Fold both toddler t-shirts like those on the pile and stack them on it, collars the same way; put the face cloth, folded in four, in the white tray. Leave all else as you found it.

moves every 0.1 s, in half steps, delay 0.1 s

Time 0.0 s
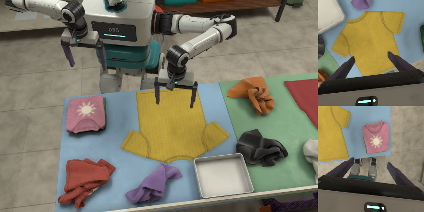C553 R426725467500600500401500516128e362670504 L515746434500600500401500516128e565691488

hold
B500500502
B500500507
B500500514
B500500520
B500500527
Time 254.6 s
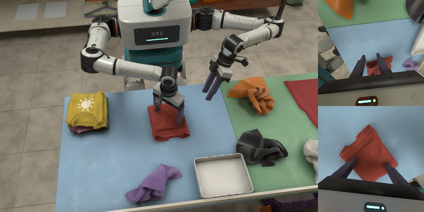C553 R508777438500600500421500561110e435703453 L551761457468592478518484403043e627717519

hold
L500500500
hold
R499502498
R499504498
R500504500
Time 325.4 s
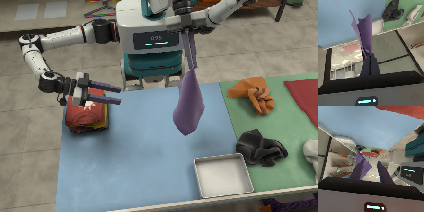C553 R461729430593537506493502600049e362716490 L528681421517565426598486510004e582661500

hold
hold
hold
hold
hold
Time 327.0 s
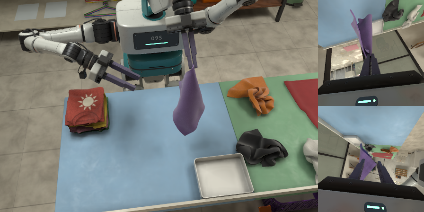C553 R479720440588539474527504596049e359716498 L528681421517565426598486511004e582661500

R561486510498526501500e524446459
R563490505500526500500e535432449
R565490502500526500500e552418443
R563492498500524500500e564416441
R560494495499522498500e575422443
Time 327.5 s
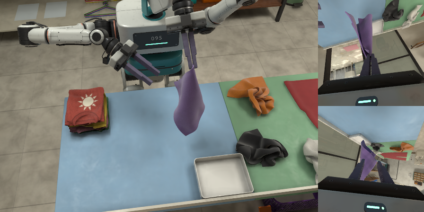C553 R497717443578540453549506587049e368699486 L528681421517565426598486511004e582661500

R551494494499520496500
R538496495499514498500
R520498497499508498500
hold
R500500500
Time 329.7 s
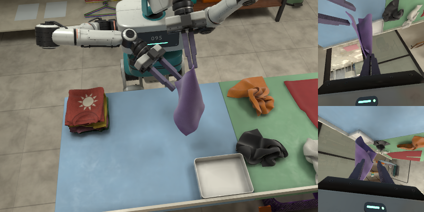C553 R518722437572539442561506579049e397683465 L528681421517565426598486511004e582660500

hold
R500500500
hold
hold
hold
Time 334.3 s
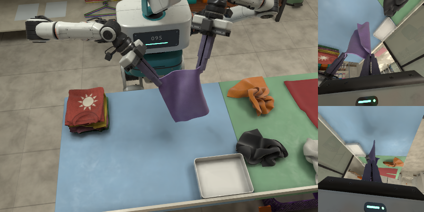C553 R500719437564571470529515595003e384684475 L535692430477579444579481441004e606678502

R479494506505488515500 L500518517507526495500
R481492505505488515500 L501520519508526497500
R482490504504488516500 L501520519508526497500
R483490506503490514500 L501522521509526495500
R482490509503490514500 L500520523509526495500
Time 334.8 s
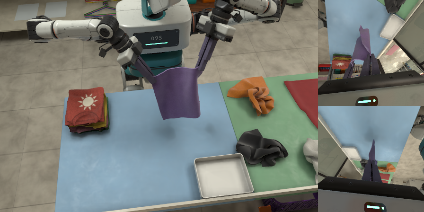C553 R494716439556580480515514598003e387682473 L535697435468584456561483423004e609683500

R482490509504488516500 L498520524507526495500
R483488506504488516500 L498522524507526495500
R483488506504488516500 L497524527509526497500
R484488508504488516500 L497524527509526497500e504508499
R486488509503488514500 L499524526507524495500
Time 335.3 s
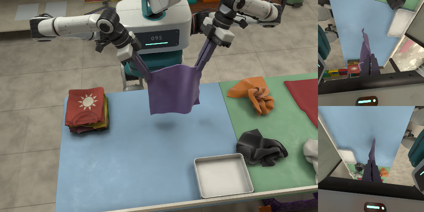C553 R489713441546588488503512599003e391679472 L535703442462588471539487409004e610687499

R488488509505490513500 L499522526507522495500
R488488507504490511500e519484499 L498520524507522495500
R491492505502492510500 L498516518506518498500
R493494505501496508500 L497512514504512499500
R497498503501498504500
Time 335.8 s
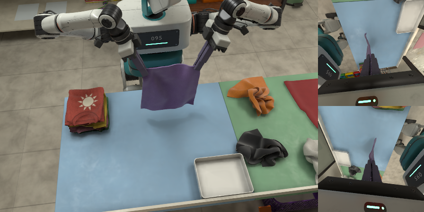C553 R486710443536593495492509599003e397675471 L534709449460591485518492402004e611689497

hold
L500500500
hold
hold
hold
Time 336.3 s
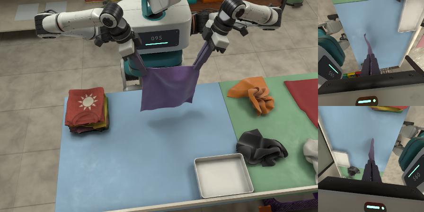C553 R486710443535594495491508599003e397675471 L534710449461591486517492402004e611689497

hold
hold
hold
hold
hold
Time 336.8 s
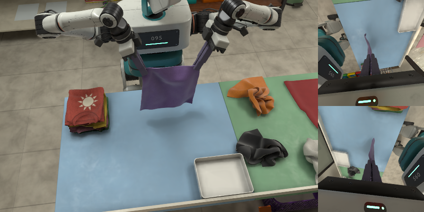C553 R486710443535594495491508599003e397675471 L534710449461591486517492402004e611689497

hold
hold
hold
hold
R499500498 L500502500
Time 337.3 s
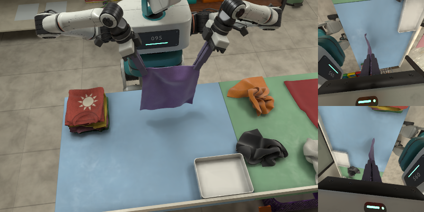C553 R486710443535594495491508599003e397675471 L534710449461591486517492402004e611689497

R499510496 L501510497
R499522492498500501500 L502520493498500501500
R499534485497500499500 L503530486497500499500
R499540481497500499500 L506536481497500499500
R501544472496502499500 L505538473496498499500
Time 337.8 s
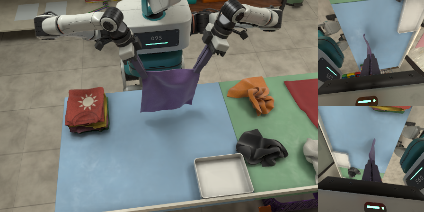C553 R485714442535593494492509599003e396677470 L535714448461591485517491402004e612691497

R504540464496502499500 L506538464496498499500
R505534456496500499500 L507534455496498499500
R506530447496500499500e508510486 L507530449496498499500
R506530447496502499500e510508488 L506528447496498499500
R506530447496502499500 L506530447496498499500
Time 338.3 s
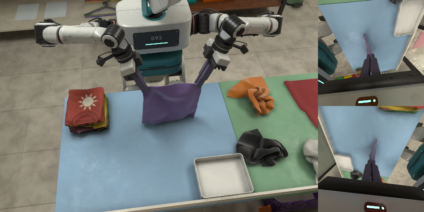C553 R486725431535593491492513599003e396682466 L537724437462590481518487402004e613696495

R507534449496502499500 L505532449
R507534450 L506534451
R504536454 L506538453498498501500e495512487
R505540456497500499500 L507542455e496510489
R504542458 L505542460497500499500
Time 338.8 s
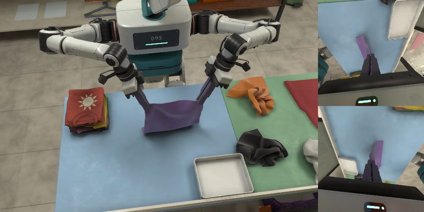C553 R488734417536593488494515599003e400686461 L538733423462590479519486403004e610699490

R503544463 L503544463497500499500
R504544469498500501500 L504544469
R504542475 L504542475
R502532482 L502532482
R502524489 L502522487
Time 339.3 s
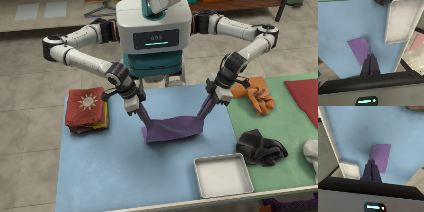C553 R489747407536593487494516599003e402692456 L539746414462590478519485403004e609705486

R500512494 L502512495
R499504498
L500500500
hold
hold
hold
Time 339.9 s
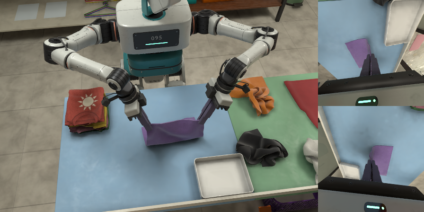C553 R489749406536592487494516598003e403693456 L540748412462590478519484403004e609706485

R499504504496498499500 L498504507496500499500
R498508507491496499500 L498508513491500499500
R496514512487494498500 L497512522486502497500
R495518515482492498500 L496518529482504496500
R494522517478490497500e467500521 L495524532479504495500
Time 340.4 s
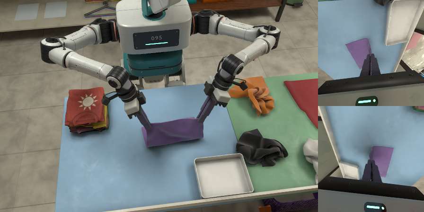C553 R489752408537591481491524597003e399693457 L539750416464589471518476405004e612707489

R494524519476490498500 L495526534477504496500
R493528522478492499500 L495528534480502497500
R493530522482494498500 L495530532482498498500
R495530521483496495500 L492532531484498497500
R496530523484496497500 L492534531484498497500
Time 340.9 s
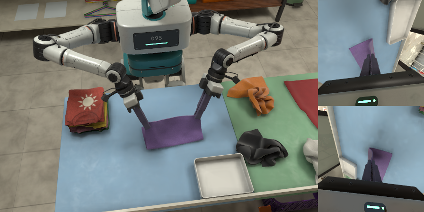C553 R487759413541585466485543589003e390695463 L538758425467582454516457411004e620711499

R496532523482496498500 L495536527484496497500
R495534521484496497500 L497536527484496497500e509512518
R494536519484496497500 L496538523484496497500
R495536517486498497500 L495536521484498497500
R497534514486498497500 L496536518488498496500
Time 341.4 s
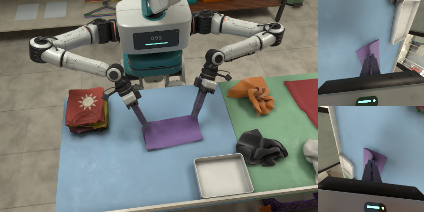C553 R486768419544577454483557580003e384700465 L536768432471575441518443420004e623715505

R498530511489498498500 L498534513489498498500
R499524509490498497500 L499528509491498499500
R498518505493500498500 L500518506493500498500
R499510503e497504499 L499508503
R500504500498500501500e504494499 L501504502
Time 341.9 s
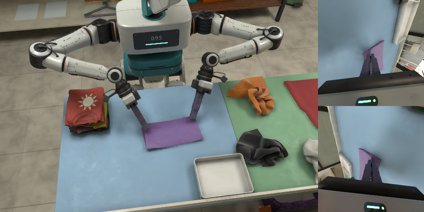C553 R485775422547572449484564575003e382707465 L535775435473570434517436425004e624721506

Re502496499
L500500500
hold
hold
R499502503497500499500
R497502503 L500502500498500501500
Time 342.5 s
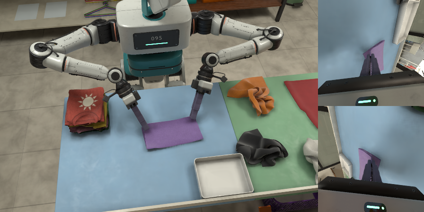C553 R485775422547572448484565575003e382706465 L535775435473570434517436425004e624721506

R495502504496500499500 L499502498
R495502504496500499500
L499502498499500498500
hold
hold
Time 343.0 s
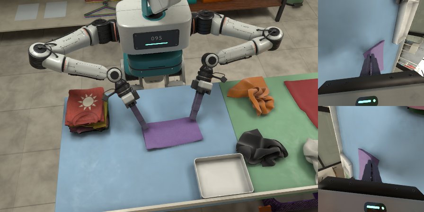C553 R484776423547570446484567573003e381708466 L535776435473569433517435426004e624722505

L501500502
R500500500500500500510 L501500502500500500503
R501500502500500500504
R501500502502500499509 L499498503503500501508
R501498502504498501500 L499498504507500502500
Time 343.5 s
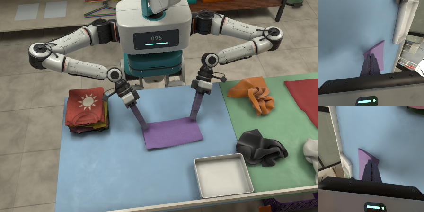C553 R484776423547570446484566573003e381708466 L535776435473570433517435426004e624722505

R500496500505498502509 L500498506507500502505
R501498502 L499498504505500502500
R501498502503500501500 L499498503504500501500
L501498502
hold
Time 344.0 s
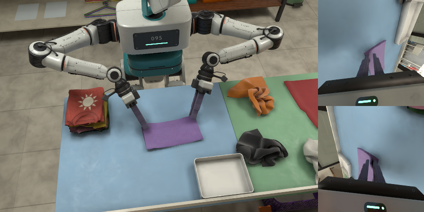C553 R484775423547573449483563575016e381706466 L535775436472573437517440422016e624721506

hold
hold
R498500511505500502500 L498500507505498502500
R496498523510500503500 L497498516511498502500
R492494531515502505500 L496494525520500501500
R489490534520504508500 L496490531524498502500e496470495
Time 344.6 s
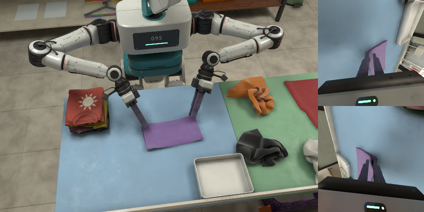C553 R484775427545576453482559579016e381704467 L535775439472576441519445419016e624719505

R491480533525504510500 L498480530525496499500e494466489
R493472528526502512500 L499472526525496499500
R497470520521502511500e519462499 L497470520523498498500
R498474513516502509500e517468500 L498474513516500498500
R498486507 L500486506508500499500
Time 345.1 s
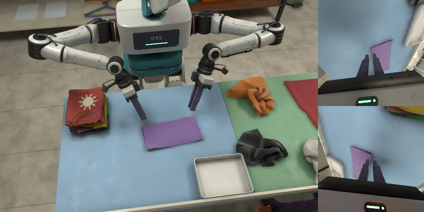C553 R482769434536588469480540589016e385694467 L534768446473587459521463409016e621711502

R499496503 L501496502
hold
hold
R494492502 L494498496501504497500
R489482506502502499503 L488498491502510493503
